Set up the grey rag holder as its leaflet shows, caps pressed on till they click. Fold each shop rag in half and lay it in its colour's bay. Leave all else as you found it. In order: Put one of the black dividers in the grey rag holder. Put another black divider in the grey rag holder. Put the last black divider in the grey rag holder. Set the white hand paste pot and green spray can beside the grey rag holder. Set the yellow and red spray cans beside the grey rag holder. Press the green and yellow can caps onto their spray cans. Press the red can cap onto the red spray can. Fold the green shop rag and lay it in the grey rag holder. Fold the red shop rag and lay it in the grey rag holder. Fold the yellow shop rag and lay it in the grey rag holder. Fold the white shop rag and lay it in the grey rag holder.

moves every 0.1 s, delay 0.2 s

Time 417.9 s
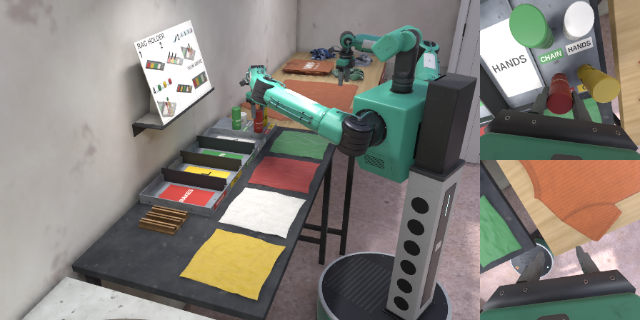C528 R626679779500600500560500580064e716637760 L517705743501600501576499564044e522640649

hold
hold
L500501499e504501504
L500503499e504501503
L501503498
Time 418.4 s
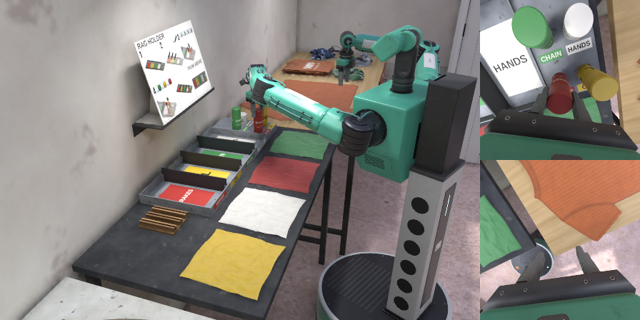C528 R626678779500600500560500580064e716637760 L517704743501600501576498564044e522640649

L500502498
L500502498
hold
hold
L500502498500500500518
L500501498
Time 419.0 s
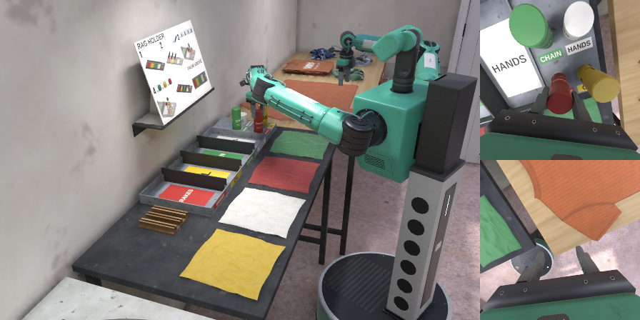C528 R626678779500600500560500580064e716637760 L517705743501600501577499564044e523640649

hold
hold
hold
L500498498
hold
L500498499
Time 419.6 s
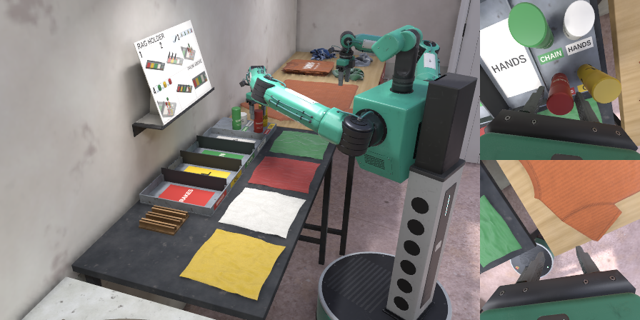C528 R626678779500600500560500580064e716637760 L517705743501600501577499564062e523640649

R499500496 L500497499
R497502492501499501500 L500496498
R493505485502498502500 L500491498
R488509476502498504500 L500484498
R484512467503497505500 L501477498
R481515462504496506500 L501472498
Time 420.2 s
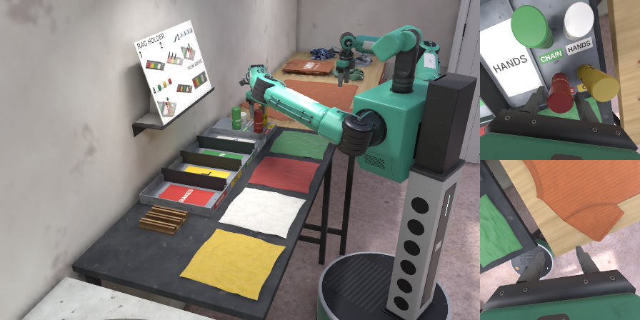C528 R625680776499600501559500581064e717637760 L517703743501600501577499564062e523639649

R480516459504496506500e492502503 L506475494502497502500
R479517458503496506500e490499503 L515484487504494505500e493479485
R479517457503495506500 L522493482506491507500
R479516457504495506500 L526499479507489507500
R479517458504496506500 L526504479507489507500
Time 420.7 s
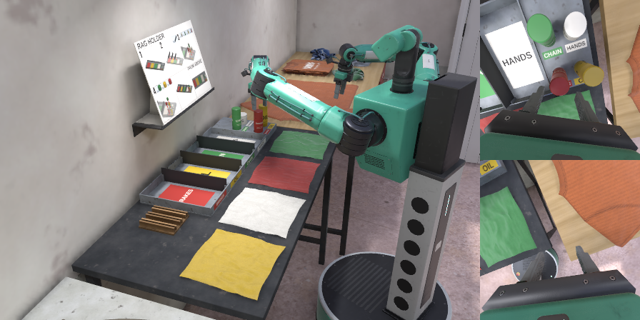C528 R616688756488599507553501585064e715638761 L520692741497600504574500568062e522631645

R478517459504496507500 L524507481507489508500
R479517459503495507500e474499507 L521510483507489508500e503484494
R480516458503495506500 L517514485507489508500
R479517458504496506500 L513518488506489509500
R478518460504496506500 L509522490506490509500
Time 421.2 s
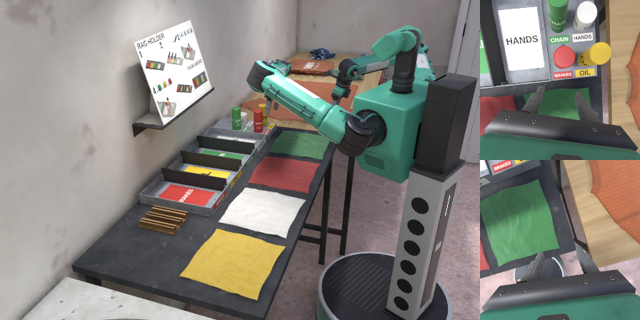C528 R605698734475596512546501589064e704639763 L534695732480597514558500581062e519620636

R477519463503495507500 L508524492506490509500
R475521468503495507500e457510504 L508524492506489509500
R477523474503495506500e458512501 L507526493505491508500
R480525480503496505500e465516501 L504528494504494506500
R486525487 L502528496502496504500e507512514
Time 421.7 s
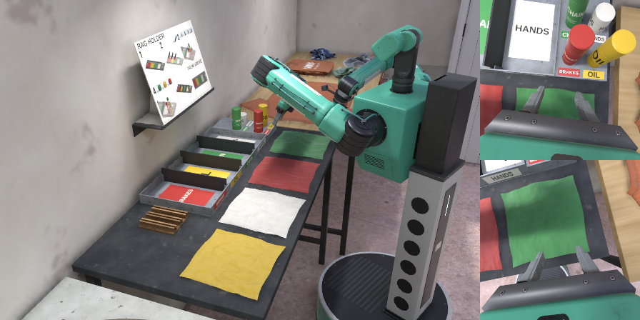C528 R594709713463592515538500592064e681641766 L540707727461590518541500591062e524618641

R493523494500499502500 L501525498e504513511
R499520498 L501520498e501513508
R501516499 L501515499e500511505
R501509498 L500508499
R500503499 L500503499
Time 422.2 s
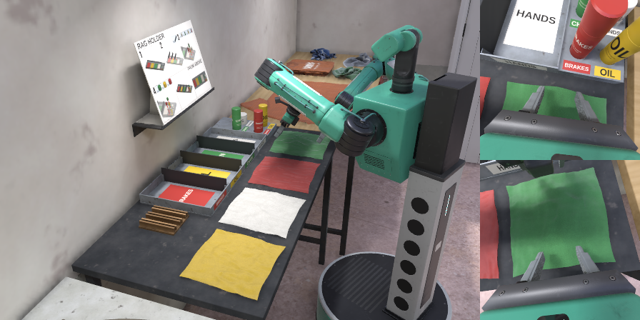C528 R588722707458589515535500594064e670649766 L541721726454587518535499594062e527623647

R500500499
L500499498
hold
hold
R500503499 L500503499
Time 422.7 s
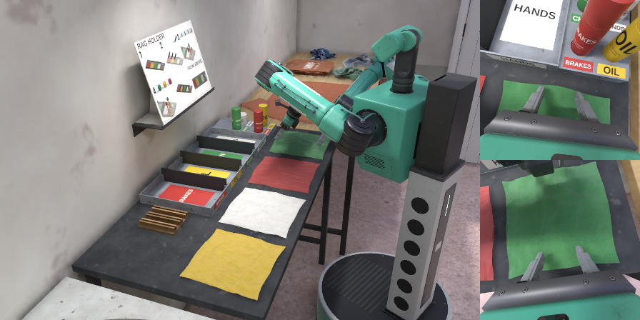C528 R588724707458589515534500594064e670651766 L541724726454587518535499594062e527625648

R500507499 L500507500
R500509499 L500509500
R500509499 L501509499
R500507499 L501508499
R500504499 L500505499
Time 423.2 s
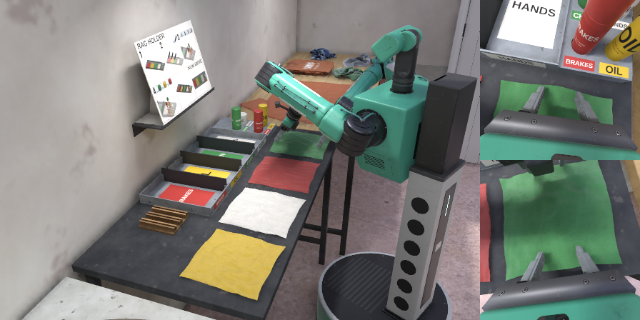C528 R588727707458589515534500594064e670653766 L541726726454587518535499594062e527626649

R500503499 L500503499
R500503499 L500502499
L500501499
R500501499501500500497
hold
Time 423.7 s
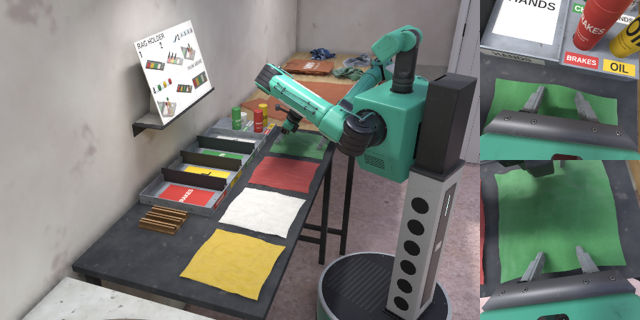C528 R588730707458589515534500594064e669655766 L541729726454587518535499594062e527629650

hold
hold
hold
R500500499500500499497 L500500498500500500497
R500500499500500499509
R500500499500500500497
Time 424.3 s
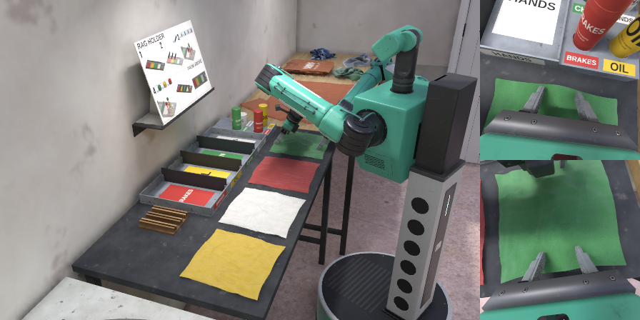C528 R588730707457589516534500594061e669656766 L541729726454587518535499594062e527629650

L500500499500500500497
R500500499500500500497
L500500499500500500497
R500500499500500500497
L500500499500500500497
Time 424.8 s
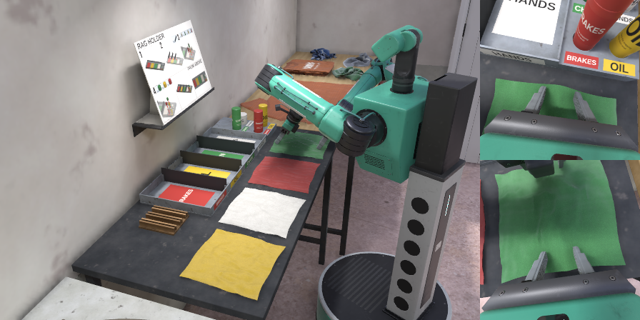C528 R588730707458589516534500594053e669655766 L541729726454587518535499594056e527629650

R500500499500500500497
L500500498500500500497
R500500498500500500497
L499500499500500500497
R500500499500500500497
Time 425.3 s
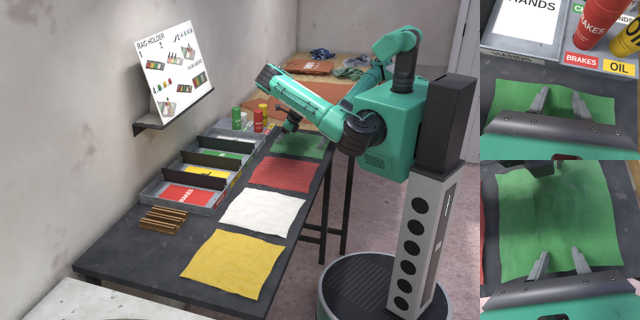C528 R588730707458589516534500594047e669655766 L542729726454587518535499594048e527629650

L500500498500500500497
R500500499500500499497
L500500499500500500497
R500500498500500500497
L500500499500500499497
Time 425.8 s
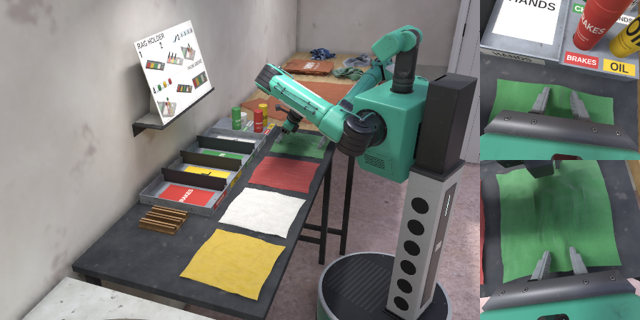C528 R588730707458589516534500594039e669655766 L541729726454587518535499594042e527629650

R500500499500500500497
L500500499500500500497
R500500499500500500497
L500500499500500500497
R500500499500500500497
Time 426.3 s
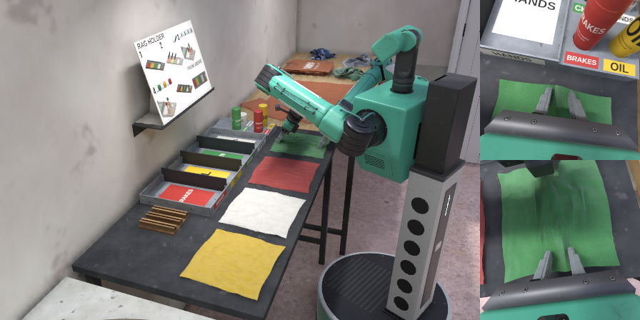C528 R588730707458589516534500594033e669655766 L542729726454587518535499594034e527629650

L499500499500500500497
R500500499500500500497
L500500499500500500497
R500500499500500500497
L500500498500500500497
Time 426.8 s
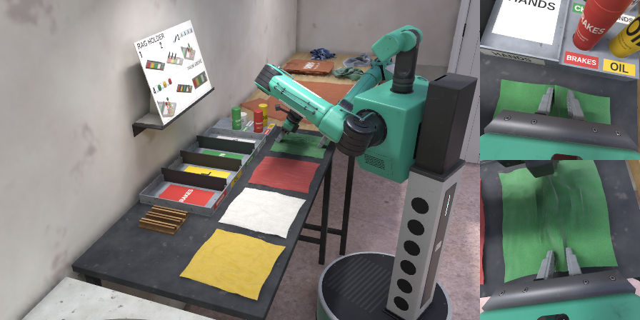C528 R588730707458589516534500594024e669656766 L541729726454587518535499594028e527629650

R500500499500500500497
L500500499500500500497
R500500498500500500497
L500500499500500500497
R500500499500500499497
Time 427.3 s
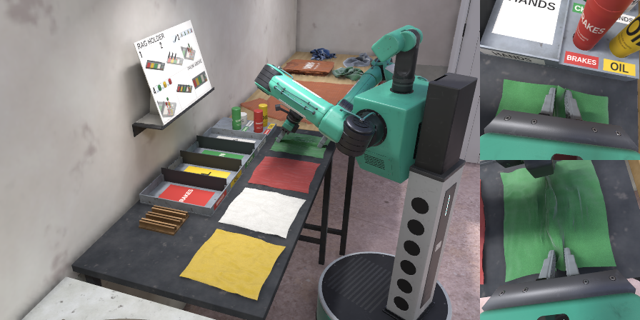C528 R588730707457589516534500594019e669656766 L542729726454587518535499594019e527629650

L499500499500500500497
R500500499500500500497
L500500499501500500497
R500500499500500500497
L499500499500500500500
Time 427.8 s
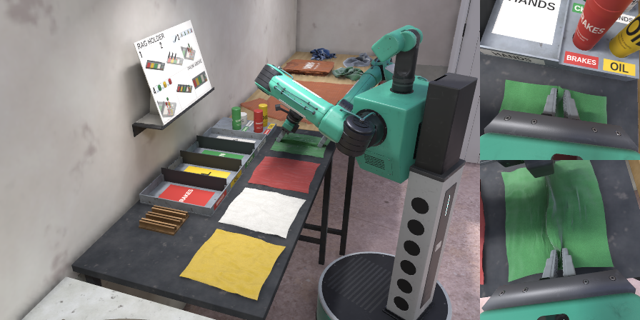C528 R588730707458589516534500594011e669655766 L542729726454587518535499594014e527629650

R500500499501500500497
hold
hold
hold
hold
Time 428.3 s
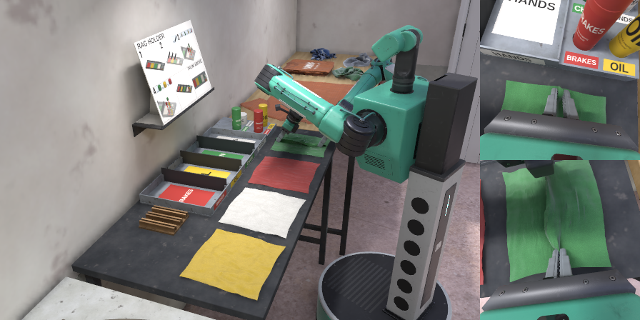C528 R588730707458589516534499594003e669656766 L541729726454587518535499594012e527629650

R500500499500500500509
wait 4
R500500499500500499506 L500500499500500500497
hold
R500500499500500500500 L500500499500500500497
hold
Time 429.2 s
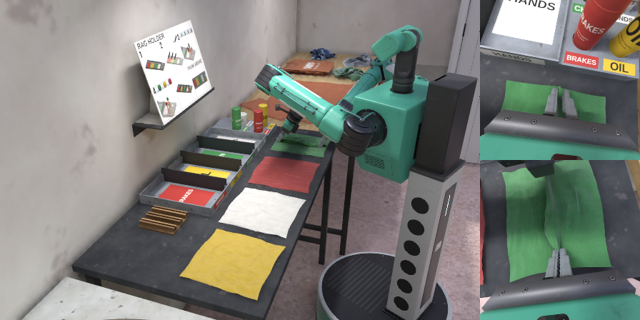C528 R588730707458589516534499594003e669655766 L542729726454587518535499594011e527629650

hold
hold
L499500498501500500497
L499500499500500500506e501500501
L499500499500500500497e502500502
L500500499500500500497
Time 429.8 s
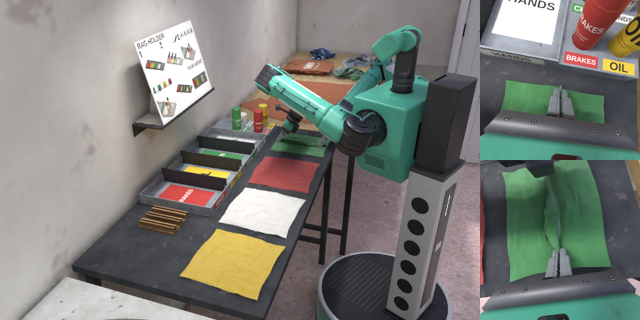C528 R588730707458589516534500594003e669656766 L542729726454587519536499593003e527629650

hold
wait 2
R500497499 L499497499500500500506
R500493499 L500493499
R500486498 L500485499
R501480498 L500479499
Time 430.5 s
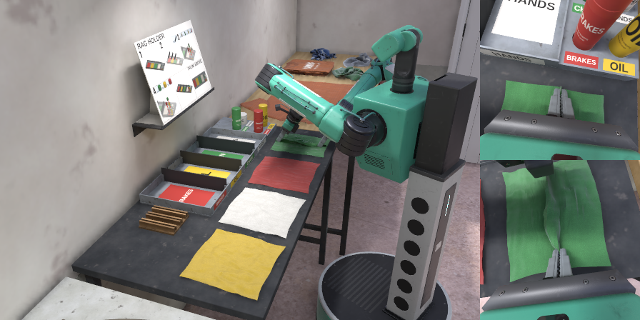C528 R588730707458589516534500594003e669655766 L542729726454587518536499593003e527628650

R501475498 L500475498
R500472499 L500473498e501485493
R500472499 L500471499e502484493
R500472499e504479498 L500472499e501486493
R500472498 L500472499e500488493
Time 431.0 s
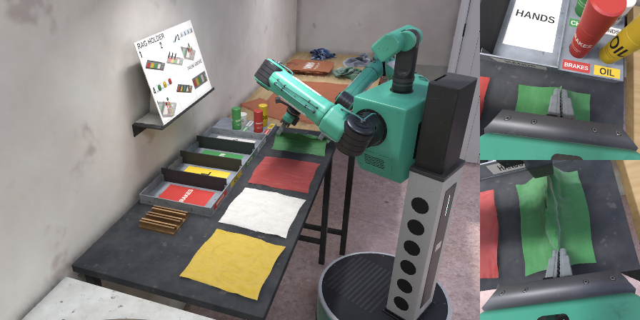C528 R588719707458589516534499594003e671648766 L541718726454587519536499593003e527622646

R500471497 L499472498e500487492
R499472495 L498472495500499500500
R497472491 L497472491
R493475484 L494475484
R490478477 L490478477
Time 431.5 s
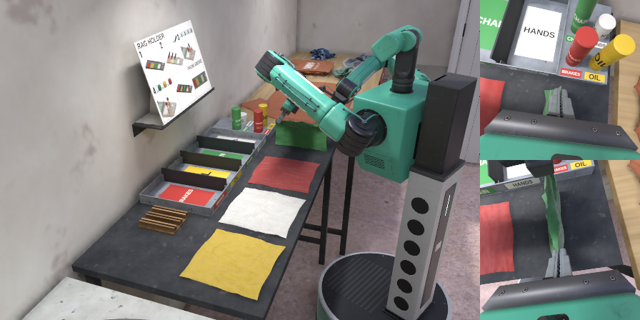C528 R588704707458589516534500594003e673638765 L541703725454587518535499594003e527613641

R488483470 L488483471e487487473
R487487467 L487487467e487488471
R486490466 L486491466e486491470
R485492466 L486493466e485494470
R485495466 L485494467e484496469
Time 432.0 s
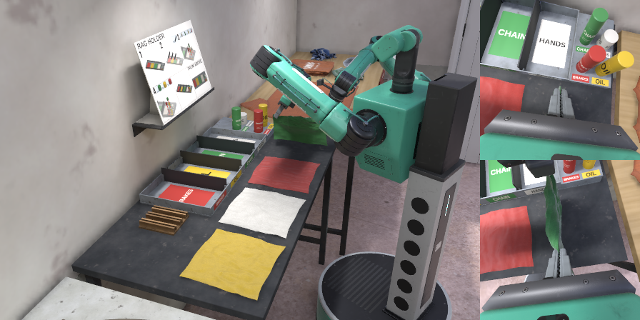C528 R583694694458589516535499594003e659629760 L536693713454587519535499594003e522606628

R485497466499500500500 L485496467500500499500e485497468
R484498466 L485498466
R484498467 L484499467
R485499468 L484499468
R486499469 L486500469
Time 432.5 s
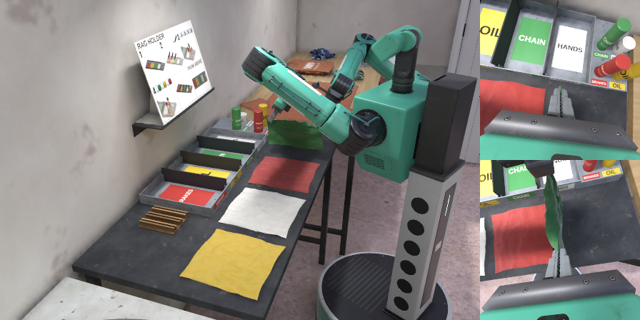C528 R575691676458589516535500594003e637624749 L529691695455587519536498593003e515603609

R488499474 L489500474
R491499479e481496484 L491499480
R494500486 L494499487e491511485
R497500492 L497499492e491514491
R499499497 L499500496e494509496
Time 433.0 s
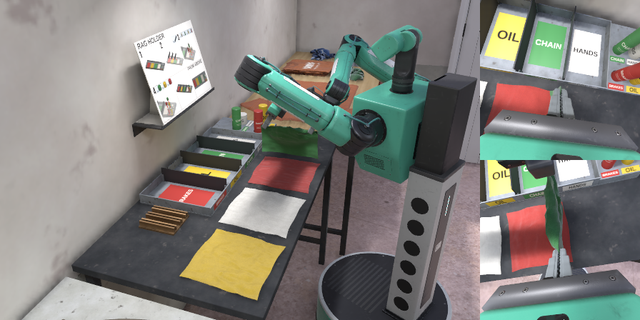C528 R568691661458589516535499594003e622622737 L522691680455587519535498593003e509605593

R501499499
hold
hold
hold
hold
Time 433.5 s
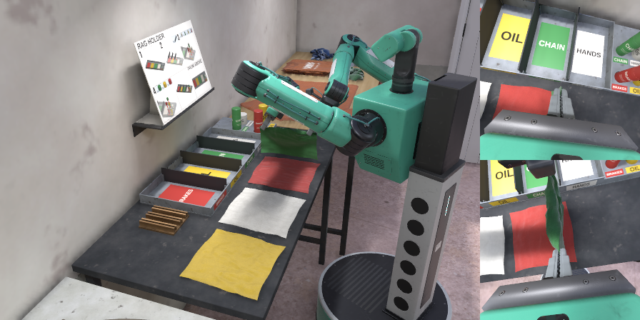C528 R567691659458589516535500594003e620622735 L521691677454587519535498594003e507608590

R502499501 L502499500
R503499502 L503499501
hold
hold
L501499500
